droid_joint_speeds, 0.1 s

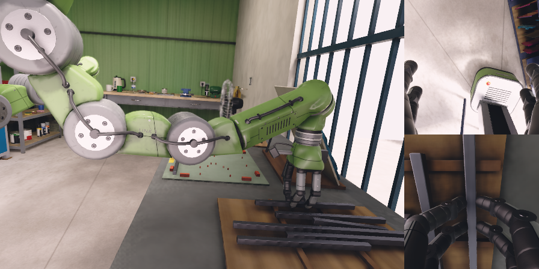R joints 39 30 41 42 118 150 42, 510 -545 34, 0 0 -100, 80 60 -1, 9, tips 18 -13 148, 18 13 148, -18 13 148, -18 -13 147. L joints 23 5 91 17 60 -148 141, 520 381 79, 0 0 -100, 23 -97 0, 126, tips 18 74 147, 18 -74 147, -18 -74 147, -18 74 147. Torso joints 635. Base. Camera -124 -670 314, 81 55 -21, 57 -82 7

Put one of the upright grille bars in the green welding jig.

[0.00, 0.00, 0.00, 0.00, 0.00, 0.00, 0.00, 1.00, 0.000, 0.136, -0.076, 0.000, -0.191, -0.117, 0.000, -0.187, -0.130, 0.000, 0.182, -0.118, 0.00, 0.00, 0.00, 0.00, 0.00, 0.00, 0.00, 0.00, 0.000, 0.000, 0.000, 0.000, 0.000, 0.000, 0.000, 0.000, 0.000, 0.000, 0.000, 0.000, 0.000, 0.000, 0.000, 0.00]
